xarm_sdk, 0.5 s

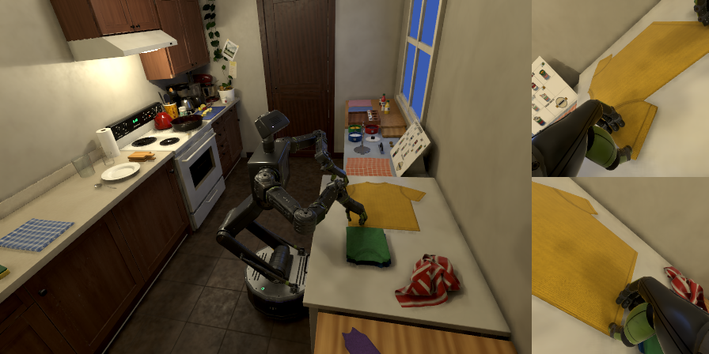R 478 -155 848, -1 0 -100, 100 -4 -1, 34, tips 15 22 124, 21 71 125, 4 71 125, -12 72 122, -28 74 109. L 389 157 849, -1 1 -100, -100 1 1, 34, tips 15 -22 124, 21 -72 125, 4 -72 125, -12 -72 122, -28 -74 109. Base. Camera 418 -1351 1795, -27 83 -49, 96 24 -11
right.set_servo_cartesian([478.4, -155.2, 848.4, -179.5, -0.3, 87.9])
right.set_gripper_position(301)
right.move_thumb(15.3, 22.2, 124.2)
right.move_index(20.7, 71.2, 125.3)
right.move_middle(4.3, 71.0, 124.8)
right.move_ring(-12.2, 72.3, 121.8)
right.move_little(-27.6, 74.3, 109.2)
left.set_servo_cartesian([389.3, 156.7, 849.2, 179.6, 0.3, -90.4])
left.set_gripper_position(303)
left.move_thumb(15.3, -22.4, 124.0)
left.move_index(20.8, -71.6, 125.3)
left.move_middle(4.0, -71.7, 125.2)
left.move_ring(-12.2, -72.1, 121.5)
left.move_little(-27.5, -74.0, 109.1)
base.move(0.0, 0.0, 0.0)

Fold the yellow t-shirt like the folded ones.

right.set_servo_cartesian([478.3, -153.8, 835.4, -179.6, -0.3, 87.9])
right.set_gripper_position(300)
right.move_thumb(15.5, 22.1, 124.5)
right.move_index(20.7, 71.1, 125.3)
right.move_middle(4.3, 71.2, 124.9)
right.move_ring(-12.3, 72.2, 121.8)
right.move_little(-27.6, 74.2, 109.2)
left.set_servo_cartesian([388.1, 156.2, 837.7, 179.6, 0.3, -90.4])
left.set_gripper_position(306)
left.move_thumb(15.4, -22.1, 124.1)
left.move_index(20.8, -71.7, 125.2)
left.move_middle(4.1, -72.0, 125.2)
left.move_ring(-12.2, -72.6, 121.6)
left.move_little(-27.5, -73.8, 109.1)
base.move(-0.1, -0.1, 0.0)
